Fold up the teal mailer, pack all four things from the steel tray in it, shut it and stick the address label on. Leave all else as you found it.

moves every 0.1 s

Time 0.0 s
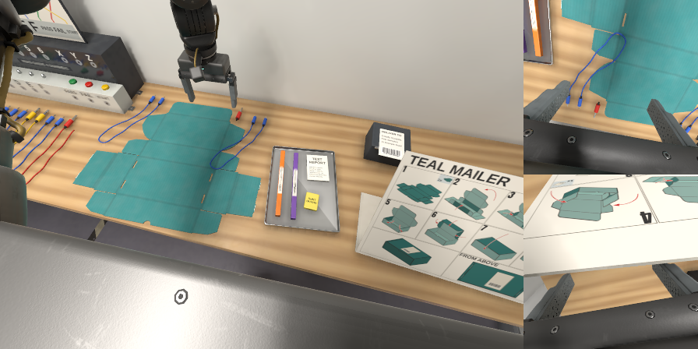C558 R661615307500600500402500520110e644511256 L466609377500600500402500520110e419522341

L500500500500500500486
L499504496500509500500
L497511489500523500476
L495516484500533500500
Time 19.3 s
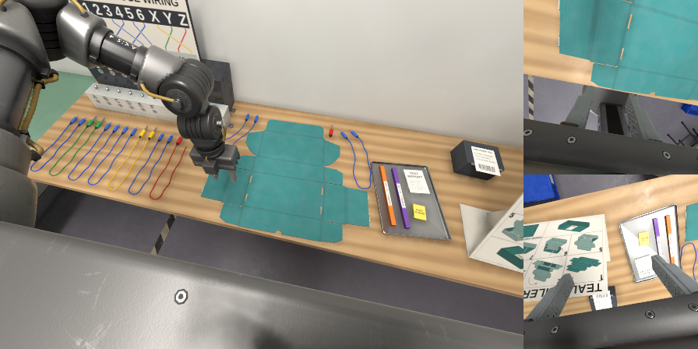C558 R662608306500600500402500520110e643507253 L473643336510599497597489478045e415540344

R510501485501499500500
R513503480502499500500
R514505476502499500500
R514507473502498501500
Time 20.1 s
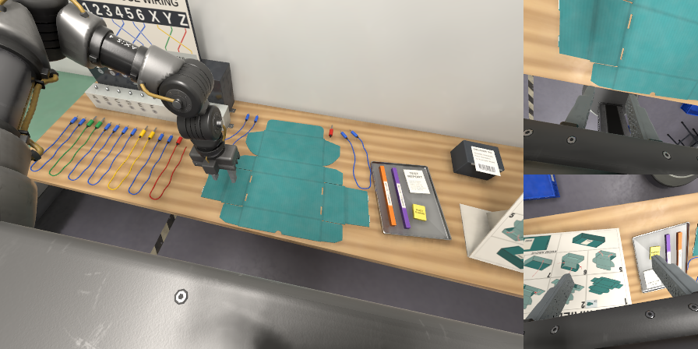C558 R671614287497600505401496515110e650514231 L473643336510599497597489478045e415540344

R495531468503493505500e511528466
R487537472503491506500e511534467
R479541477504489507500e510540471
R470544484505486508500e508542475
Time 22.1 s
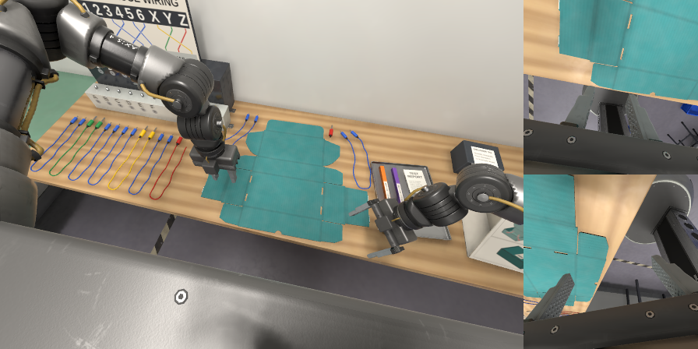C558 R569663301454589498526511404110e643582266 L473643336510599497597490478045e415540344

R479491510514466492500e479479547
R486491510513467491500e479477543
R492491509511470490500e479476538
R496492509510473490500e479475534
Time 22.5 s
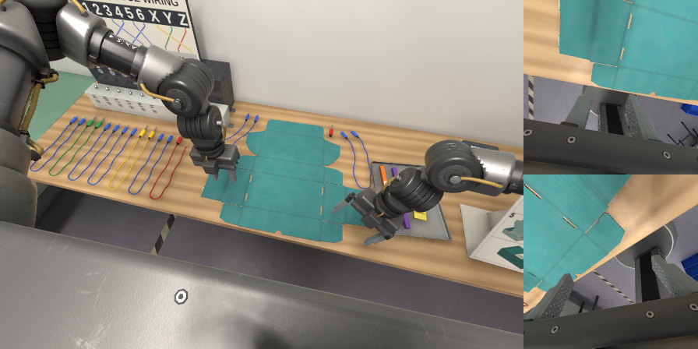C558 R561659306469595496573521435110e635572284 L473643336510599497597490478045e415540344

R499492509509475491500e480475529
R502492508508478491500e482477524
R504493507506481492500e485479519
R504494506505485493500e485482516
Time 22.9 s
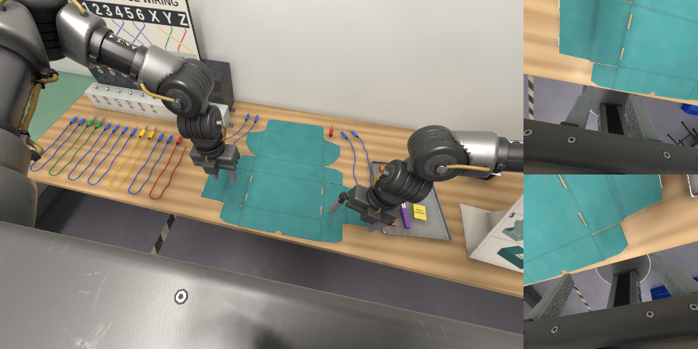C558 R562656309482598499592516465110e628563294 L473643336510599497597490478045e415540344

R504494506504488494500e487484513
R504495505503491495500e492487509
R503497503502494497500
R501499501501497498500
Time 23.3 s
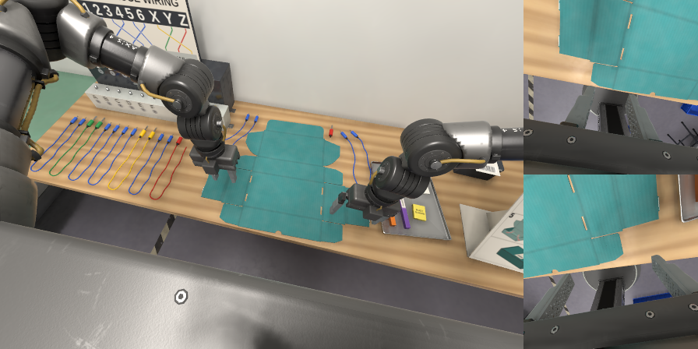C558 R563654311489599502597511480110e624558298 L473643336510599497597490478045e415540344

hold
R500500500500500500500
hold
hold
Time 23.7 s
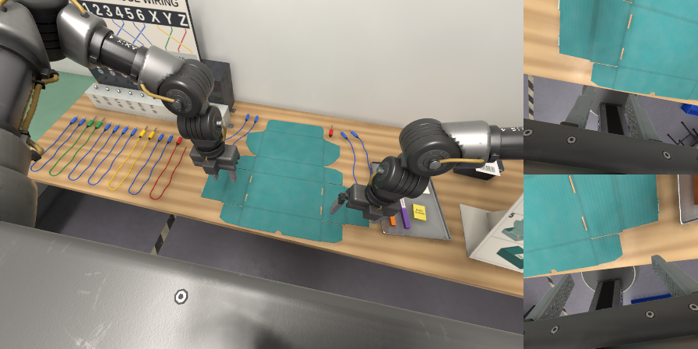C558 R563654311490599502598510480110e623558299 L473643336510599497597490478045e415540344

R500504500500500500478 L494518496500499500500
R500509501500500500460 L488536492
R500512502500500500460 L485547490500498500500
R500512502500500500460 L486542492e486543496
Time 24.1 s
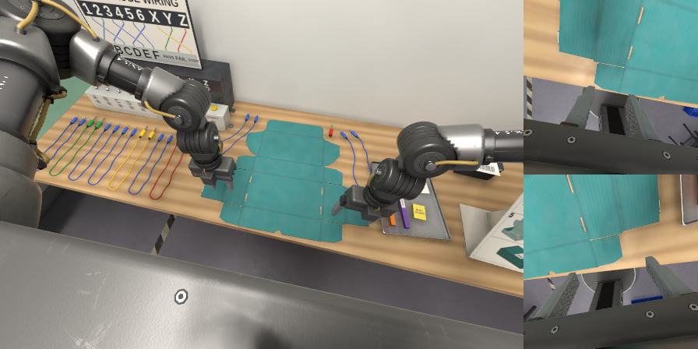C558 R563657312490599502598510480087e623560299 L469655333510599497597490480045e413550344

R501512502500500500460 L491526494
R501511501500500500472
R501506500
hold
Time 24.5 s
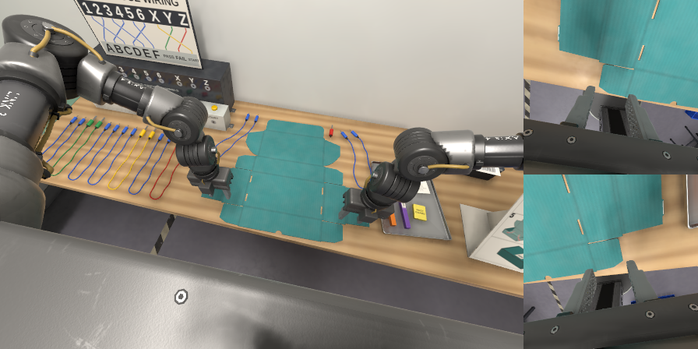C558 R564661312490599502598510481045e623563298 L467661332510599498597489480045e410557343

R500500501 L500500500
hold
R499500500
hold
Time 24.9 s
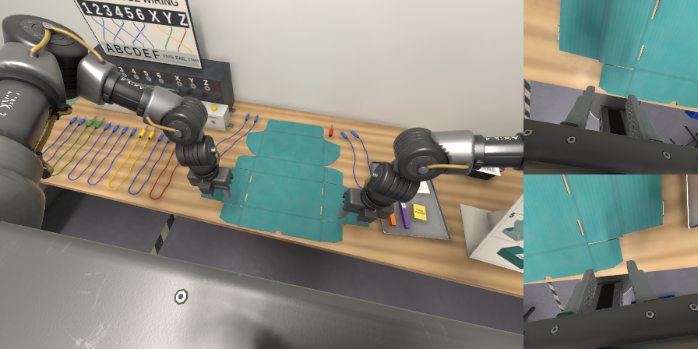C558 R564661312490599502598510480045e623563298 L467661332510599498597490480045e410557343

R500511498 L501511498
R498530497 L501530496
R496545495e493533498 L501546494
R496550495e491535497 L501550494
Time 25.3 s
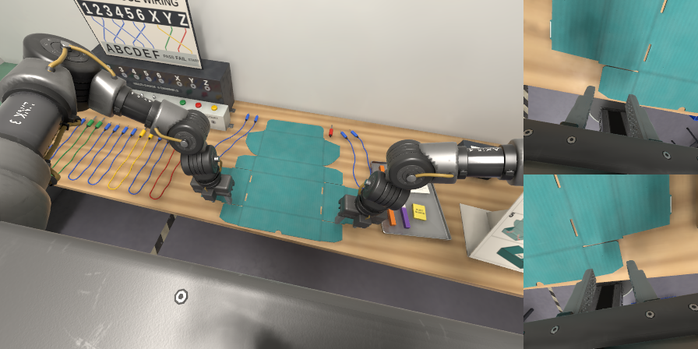C558 R563672312490599501597510480045e621571298 L467672331510599498597490480045e411566343

R497543496e492528497 L501543495
R498529497 L501529497
R499516499 L501516499e498518494
R499510500 L500509499e494515494
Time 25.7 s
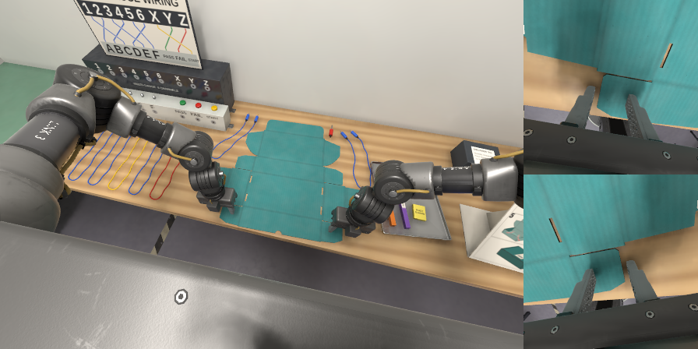C558 R562685310490599501598510480045e618580297 L468685329510599498597490480045e413577340

R500506500 L500505500e495510496
L500503500
R500503500
hold
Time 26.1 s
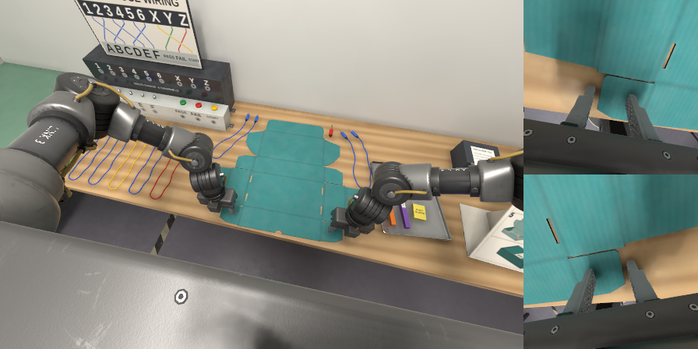C558 R562686311490600502598510481045e617581298 L468686330510600498597490480045e412579340

R500503500500500501500
hold
hold
R498501501 L502501500
R496500501 L504500499
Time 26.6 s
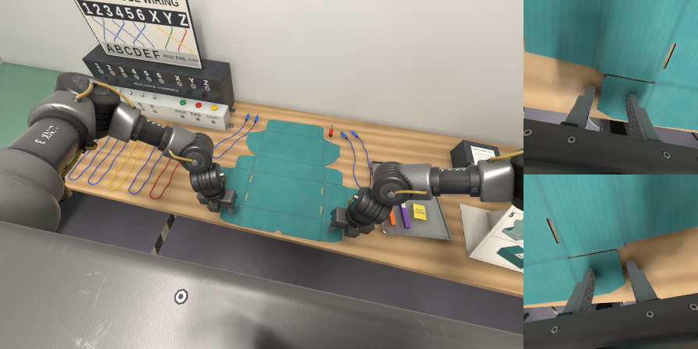C558 R562686311490600502598510481045e617581298 L468686330509600498598490480045e413579340

R493500501 L507500499
R492500501 L509500498
R494500501 L508500499
R495500501 L505500499
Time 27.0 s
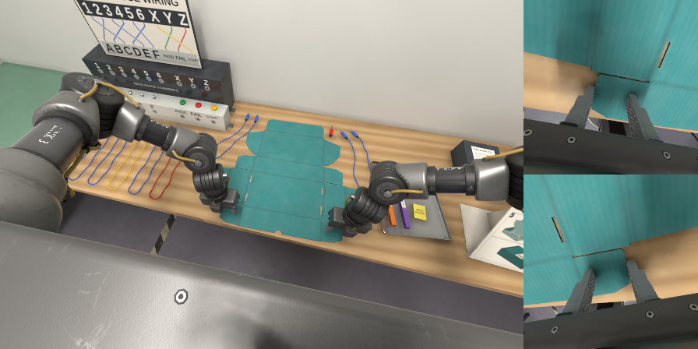C558 R560686311491600502598510480046e616581298 L469686329509600498598491480046e414580340

R495498501 L505498499
R495496501 L504495499
R495491501 L505491499
R494487501 L506487499
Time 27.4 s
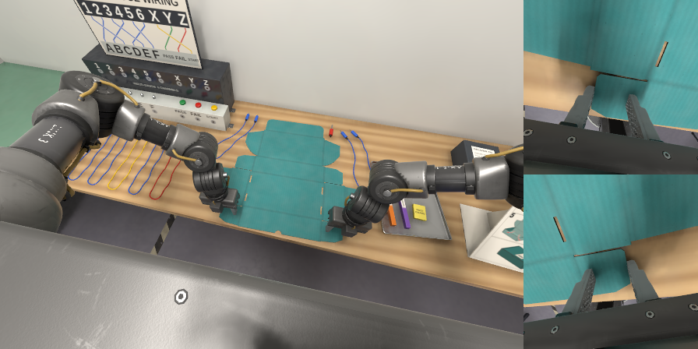C558 R560685311491600502598509480046e616580299 L469685328509600498598491480046e415579340

R492483501501500503500 L508483498500499497500
R490482502501500504500 L511482498499499496500
R486481503501500506500 L514481498499500494500
R486482503501500507500 L514482498499501492500
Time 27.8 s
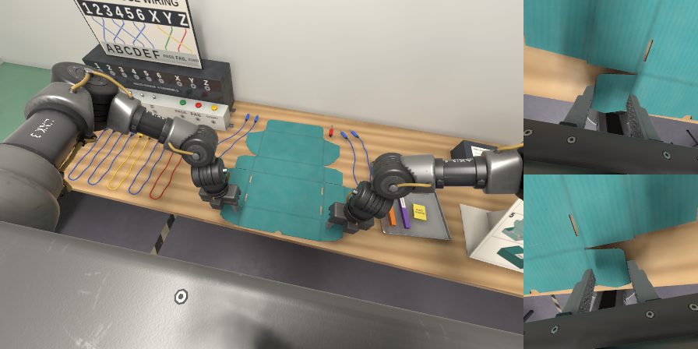C558 R558678311488599502597512480047e617576299 L472678328511599498597488481046e413575341

R495489501501500507500 L505489499499500493500
R507500499501500506500 L493499502499500494500
R517513497501500504500 L484513504499500496500
R519522496501500503500 L481523504499500497500e478511489
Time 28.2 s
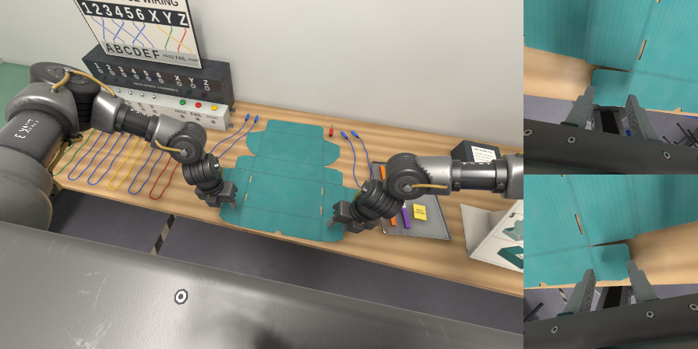C558 R559677311481598504596519481045e623576294 L470677329519598497596481481045e405575339

R512524497501500504500 L487524501499500496500e485513490
R504519499501500505500 L497519500499500495500
R493509501501500506500 L507510499499500494500
R487500503502500507500 L513501498499500493500
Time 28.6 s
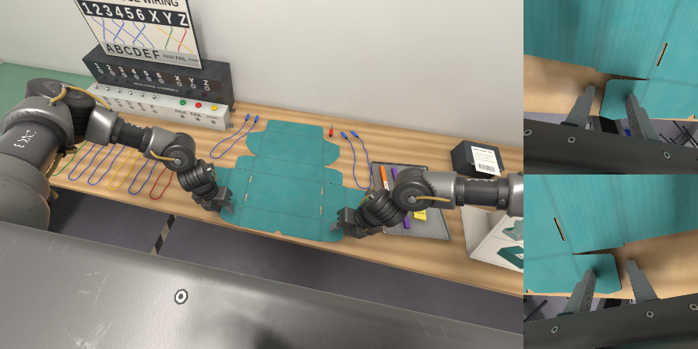C558 R562685310476597505595524481045e627582289 L467685329524597495595476481045e401580336

R488489503502500509500 L512488498499500491500
R491479502502500511500e514491489 L510479498498500489500
R487474502502500510500e512488493 L513473497498500490500
R480473503502500508500 L520473496498500492500
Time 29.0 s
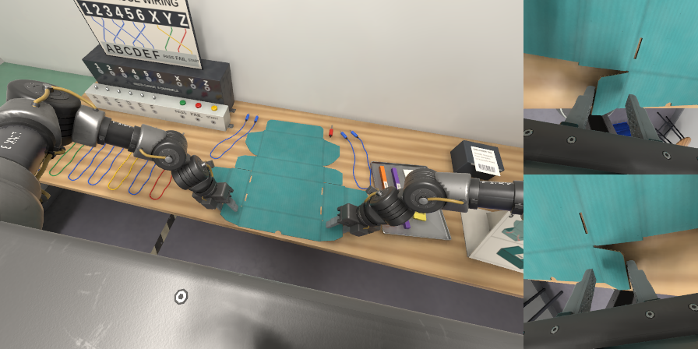C558 R556678312462592508590539482045e631580286 L473678328537592493591462482045e395578334

R471478505 L528478494499500495500
R466485507500500502500 L534486494
R465495507 L535495494
R467503507 L534502494
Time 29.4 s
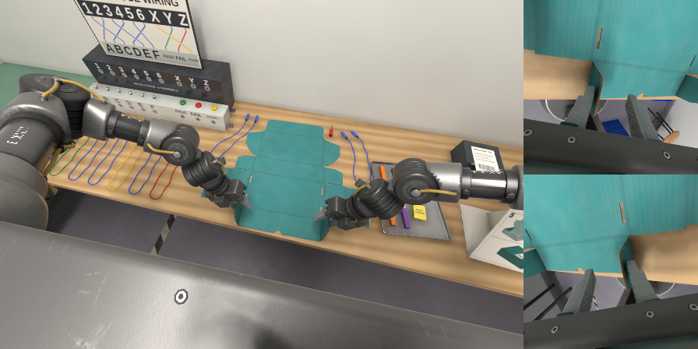C558 R544671314459591508589542482045e625579291 L486671326541591492589458482045e403577337

R470510505 L530510493e530510507
R475514504 L525515494
R481517503 L518517496
R486518502 L513518497
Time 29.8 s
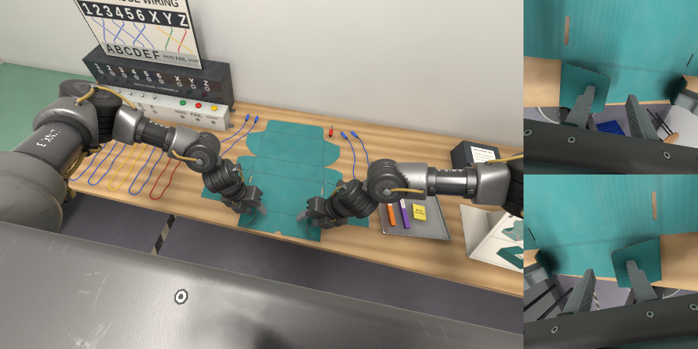C558 R533677316458591508589542482045e616585297 L496677323541591492589458482045e414583339

R492516502 L508516499
R496513501 L504513499
R499507500 L502507499
R500499499e500497502 L500499500
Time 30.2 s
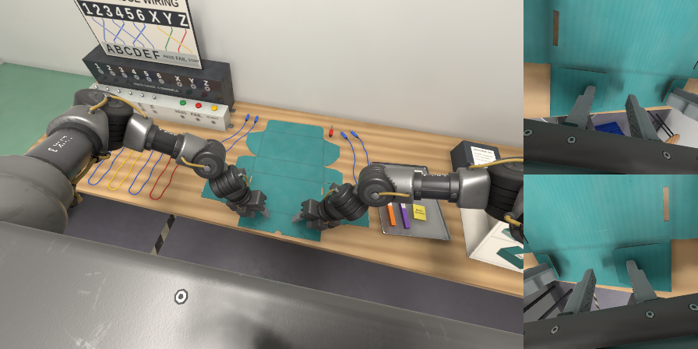C558 R531682317458591508589542482045e613589297 L498682323541591492589458482045e417587338

R501482499e504486505 L499483500
R503466501e507475507 L498466503
R510457510500500497500e507465510 L495457512501500503500
R519459519499500494500 L490458524501500506500
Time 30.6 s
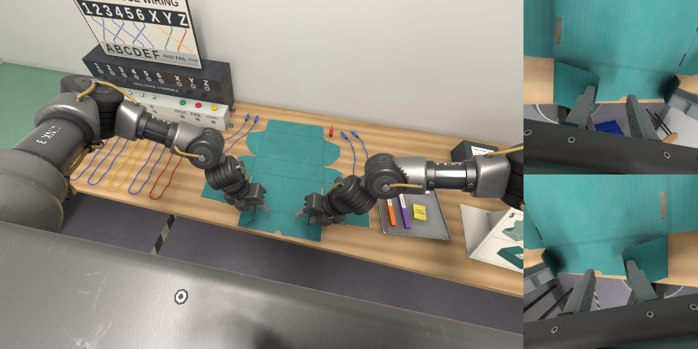C558 R533670318460591509589541482045e615579300 L497670325540591492589459482045e415578341

R530473527498500492500 L482473536501500508500
R541488533498500492500 L474488545501500508500
R545498534498500493500 L470498548501500507500e496479503
R546499534498500493500 L469500549501500507500e496482502
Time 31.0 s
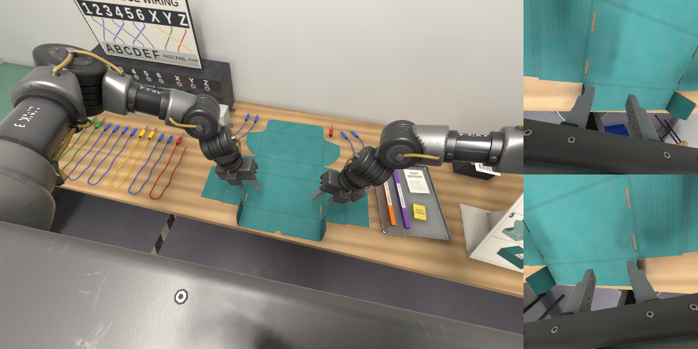C558 R548663330470595506593531481045e618568301 L488663342530595494593469481045e413566343

R546500533499500493500 L471500549502500507500
R544502535499500492500 L473501549502500508500
R536506540499500492500 L480505550501500508500
R529509547499500492500 L489509554502500508500
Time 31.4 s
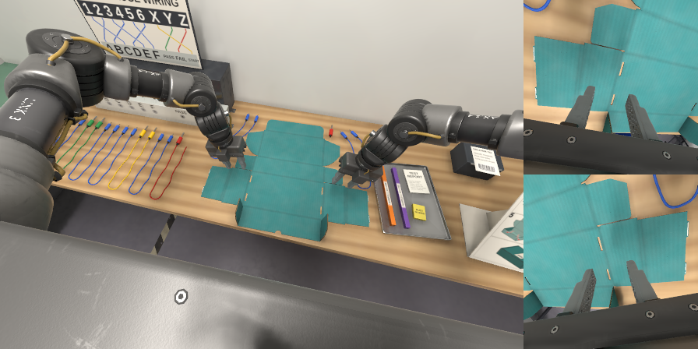C558 R566664346480598504596521481045e616564304 L477664363520598496596479481045e416562345

R522513549498500492500 L498513554502500508500
R516514547498500492500 L503514550502500508500
R508509530 L504509531
R502503512 L502503512
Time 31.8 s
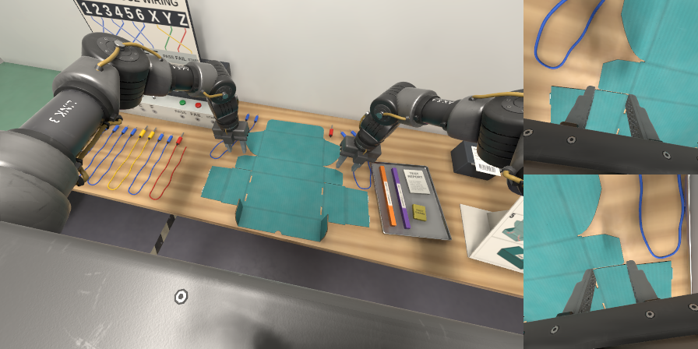C558 R573669362488599501597512480045e599567311 L477669381511599497597489481045e433565345

R500499500501500499500 L500500500501500501500
R499499499
R500500500
hold
